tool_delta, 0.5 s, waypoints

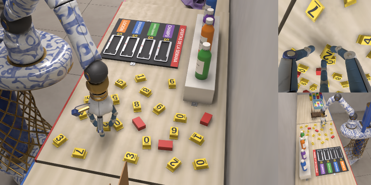R -134 878 768, 0 100 0, -1 0 100, 47, tips 0 -39 146, 26 12 150, -26 12 150. Base. Camera 945, 0 68 73, 100 0 0

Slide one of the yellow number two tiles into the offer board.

R406673490500500511485t500500500i488498497m512498497 B500500500
